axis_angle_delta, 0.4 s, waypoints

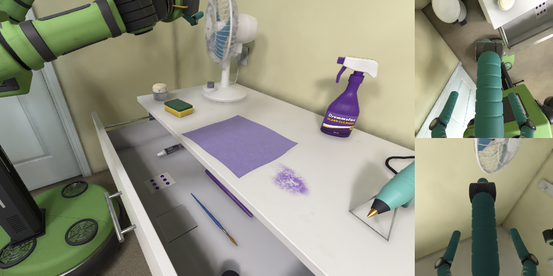R 559 -434 572, 83 51 23, -23 69 -69, 102. L 451 -31 562, 0 0 -100, 0 -100 0, 102. Camera 240 -963 515, 49 70 -52, 83 -56 3

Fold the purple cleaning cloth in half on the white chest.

right position: 11.6 -7.7 -9.2; rotation: 0.88 0.32 -0.35 53.9; gripper: 10.2
left position: 0.0 0.0 0.0; rotation: -0.35 0.94 -0.07 0.1
